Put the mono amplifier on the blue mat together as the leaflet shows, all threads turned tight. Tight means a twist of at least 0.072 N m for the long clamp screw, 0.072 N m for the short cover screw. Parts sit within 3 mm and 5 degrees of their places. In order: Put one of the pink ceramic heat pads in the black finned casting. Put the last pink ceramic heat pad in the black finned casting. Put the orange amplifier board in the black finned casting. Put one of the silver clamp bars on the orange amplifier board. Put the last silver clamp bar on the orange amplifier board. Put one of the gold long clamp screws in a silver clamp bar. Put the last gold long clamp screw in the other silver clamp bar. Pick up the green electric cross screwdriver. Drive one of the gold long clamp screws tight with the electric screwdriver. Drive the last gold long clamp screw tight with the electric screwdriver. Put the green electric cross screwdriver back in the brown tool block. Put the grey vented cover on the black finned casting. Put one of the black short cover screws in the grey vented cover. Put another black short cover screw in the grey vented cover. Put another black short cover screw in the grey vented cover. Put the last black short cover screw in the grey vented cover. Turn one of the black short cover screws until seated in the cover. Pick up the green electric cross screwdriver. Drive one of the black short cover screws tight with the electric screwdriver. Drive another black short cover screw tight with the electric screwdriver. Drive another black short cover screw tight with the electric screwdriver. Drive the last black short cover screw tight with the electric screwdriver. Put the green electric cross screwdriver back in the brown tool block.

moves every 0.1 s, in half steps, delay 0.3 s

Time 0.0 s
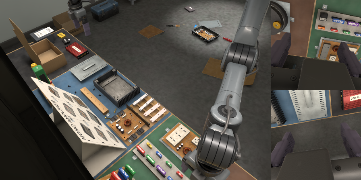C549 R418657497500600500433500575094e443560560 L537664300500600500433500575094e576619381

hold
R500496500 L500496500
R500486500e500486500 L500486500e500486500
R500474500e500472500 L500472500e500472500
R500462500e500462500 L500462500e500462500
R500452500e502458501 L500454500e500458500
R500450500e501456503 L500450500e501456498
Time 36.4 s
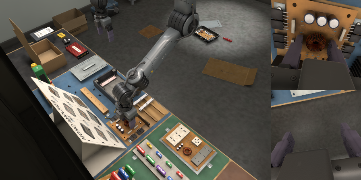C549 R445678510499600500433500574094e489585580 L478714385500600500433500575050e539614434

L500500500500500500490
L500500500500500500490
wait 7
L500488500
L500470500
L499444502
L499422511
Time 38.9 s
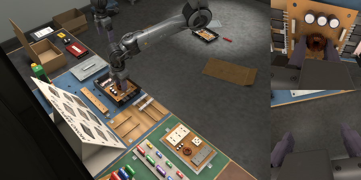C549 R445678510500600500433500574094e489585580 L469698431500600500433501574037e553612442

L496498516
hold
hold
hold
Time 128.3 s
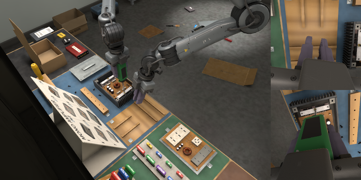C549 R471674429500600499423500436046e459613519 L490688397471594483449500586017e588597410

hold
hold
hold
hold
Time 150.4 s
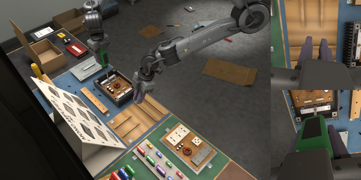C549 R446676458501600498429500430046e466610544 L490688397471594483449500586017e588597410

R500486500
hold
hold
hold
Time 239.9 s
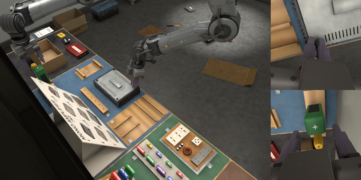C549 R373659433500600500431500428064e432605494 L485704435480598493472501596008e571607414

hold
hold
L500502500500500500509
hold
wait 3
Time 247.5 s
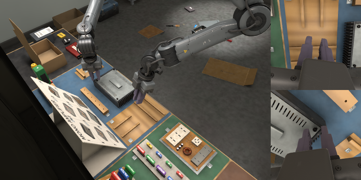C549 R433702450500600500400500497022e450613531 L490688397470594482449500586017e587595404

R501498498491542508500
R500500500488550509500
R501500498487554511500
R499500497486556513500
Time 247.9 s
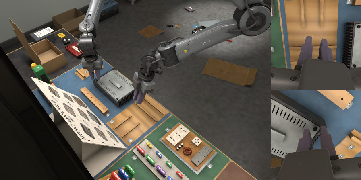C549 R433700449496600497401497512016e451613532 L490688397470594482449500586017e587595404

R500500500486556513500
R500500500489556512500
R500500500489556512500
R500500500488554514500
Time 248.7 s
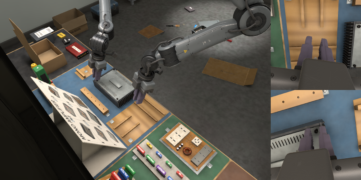C549 R434700449472596491445492583016e451612536 L490688397471594483449500586017e587595404

R499500502490546510500
R499502502493532508500
R502506501497518505500
R500504500499508502500
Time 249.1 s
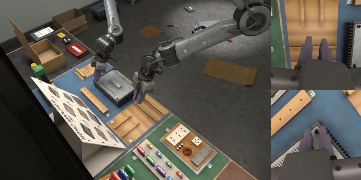C549 R434700449461592496483498599016e455613529 L490688397471594482449500586017e587595404

R500502500
hold
hold
R496506500
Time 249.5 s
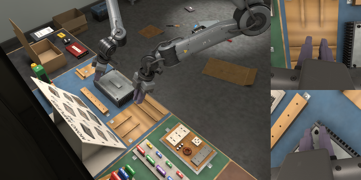C549 R434701450458591498496500600016e458614525 L490688397471594482449500586017e587595404

R491512500
R489516499
R492514498
R496508500
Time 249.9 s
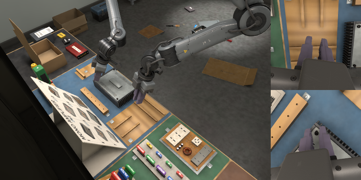C549 R433702450458591498496500600016e458614525 L490688397470594482449500586017e587595404

hold
hold
hold
hold
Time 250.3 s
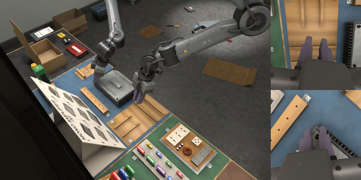C549 R432704449458591498496500600016e458614524 L490688397470594482449500586017e587595404

hold
R499502502
hold
hold
R499502502500500500494
hold
R499502502500500500493
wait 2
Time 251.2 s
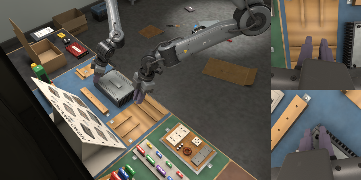C549 R432705449459591498496500600016e458614524 L490688397470594482449500586017e587595404

R500500500500500500497
hold
R500500500500500500497
hold
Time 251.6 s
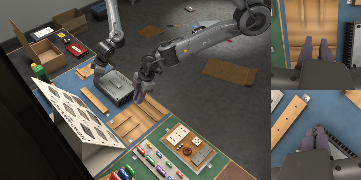C549 R432705450459591498496500600008e458614524 L490688397470594482449500586017e587595404

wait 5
R500500500500500496500
R498500499501500489500
R498500499501500482500
R498500499501500478500
R497500501500500475500
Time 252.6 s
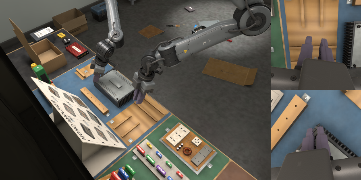C549 R432705450461592498496500600008e458614525 L490688397470594483449500586017e587595404

R497500498501500473500
R500500500501500473497
R498500499500500475500
R499502502499500481500
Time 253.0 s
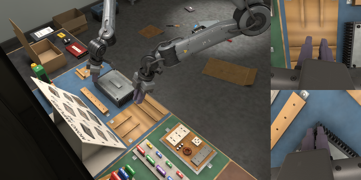C549 R431705450478597499496500600008e461613527 L490688397470594483449500586017e587595404

R500502500500500488500
R500500500501500494500
hold
R500502500
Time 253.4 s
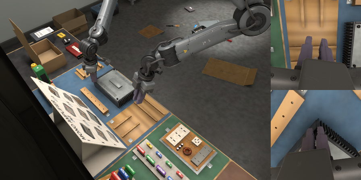C549 R431705449494600500496500600008e466613525 L490688397470594482449500586017e587595404

R500504500
hold
R500502500
hold
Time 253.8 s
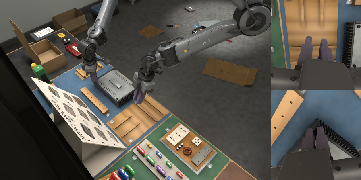C549 R431705450496600500496500600008e467613524 L490688397470594482449500586017e587595404

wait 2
R498500499499500502500
hold
R500500500500500504500
R502500501501500507500
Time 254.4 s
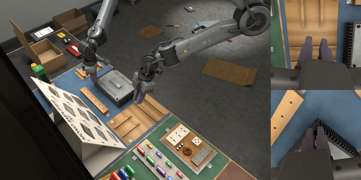C549 R431706449495600500496500600008e467613524 L490688397470594482449500586017e587595404

R502500501501500507500
R499500502501500507500
R498500499500500509500
R500500500500500509500
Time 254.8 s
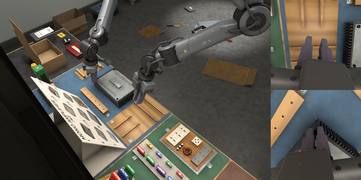C549 R431706449491600500496500600008e466613525 L490688397470594483449500586017e587595404

R502500501498500508500
R500500500498500508500e485500510
R500500500501500507500e483500506
R500500500501500507500e490500501
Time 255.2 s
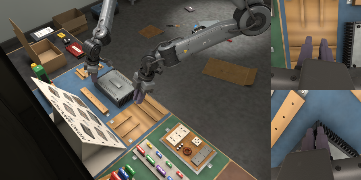C549 R431705449485599500496500600008e464613526 L490688397470594482449500586017e587595404

R500500500499500506500
R500500500499500506500
R500500500500500504500
R500502500501500503500
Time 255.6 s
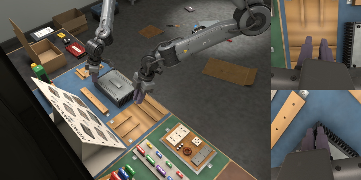C549 R431705449480598499496500600008e461613527 L490688397470594482449500586017e587595404

hold
hold
hold
R499502502
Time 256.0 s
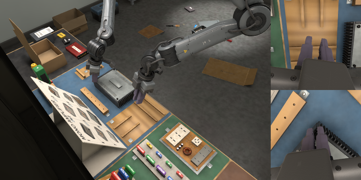C549 R431705449477597499496500600008e460613527 L490688397470594482449500586017e587595404

hold
hold
hold
R499504502500500500510
R499504502500500500507
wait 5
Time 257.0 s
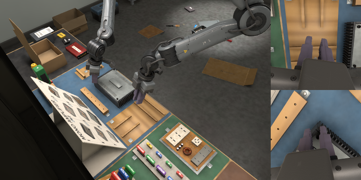C549 R431705449477597499496500600017e461613527 L490688397470594482449500586017e587595404

hold
R501488503
R498472503500496500540
R487460502503476499540
R477454503505456498540
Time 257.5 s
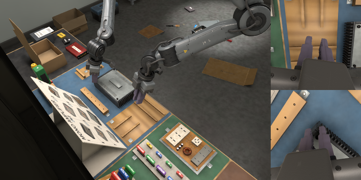C549 R431705449477597499496500600015e461613527 L490688397470594482449500586017e587595404

R470452504505444498540
R470452504508438498538
R470452504508436498500
R469454503506438497500
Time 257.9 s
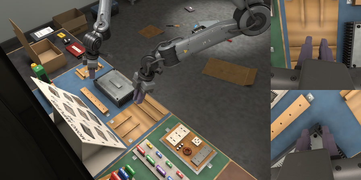C549 R427696450478598496473498596033e456613533 L490688397470594483449500586017e587595404

R470456504507438495500
R468458500508436498500
R464458498508436498500
R460458494508438498500
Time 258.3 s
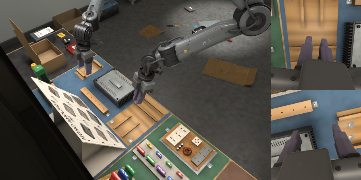C549 R421685451483598492431494572064e452611540 L490688397470594483449500586017e587595404

R447452484508438498500
R431446475508436498500
R425446469507436495500
R423450466509436496500
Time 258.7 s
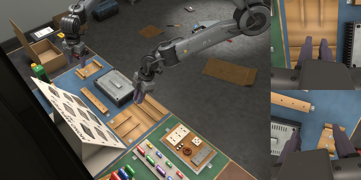C549 R412676450489599492405492531064e457612537 L490688397471594483449500586017e587595404

R422452463508436498500
R418452465508436498500
R419452464508438498500
R421456465508438498500
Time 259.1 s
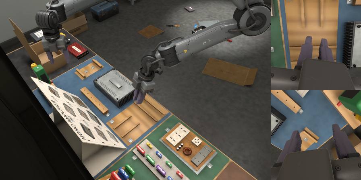C549 R393663442496600494403494476064e454613510 L490688397470594482449500586017e587595404

R432478471507446499500
R448504478505460498500
R472524489503478499500
R491528495
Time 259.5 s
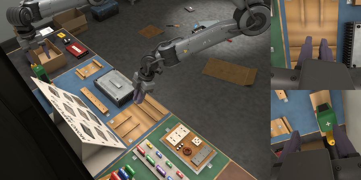C549 R378654435499600498421498438064e443608496 L490688397470594482449500586017e587595404

R502520501
R502508501
hold
hold
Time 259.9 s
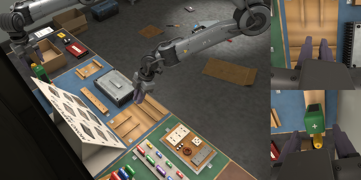C549 R373659433500600500431500428064e433605494 L490688397470594483449500586017e587595404

R502514501500504500500
R501530503500508500500
R501550503
R502564501
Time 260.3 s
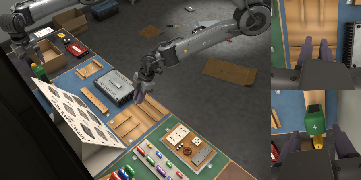C549 R373660433500600500430500428064e433605494 L490688397470594482449500586017e587595404

R500570500
R500566500
R500552500
R500538500
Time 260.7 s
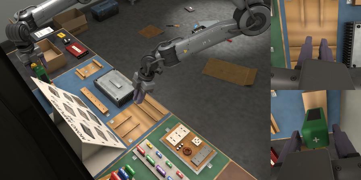C549 R373672433500600500428500430064e429605498 L490688397470594483449500586017e587595404

R499520502
hold
hold
hold
